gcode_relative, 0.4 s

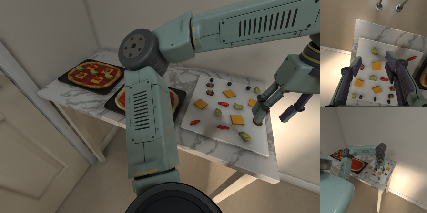R 527 -210 157, -1 0 -100, -6 100 0, 54. Base. Head 13 47. Camera 234 18 437, 66 15 -73, 23 -97 0

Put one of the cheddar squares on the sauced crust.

G91 G1 X63.1 Y14.9 Z-58.2 A0.0 B0.2 C1.8 S53.9
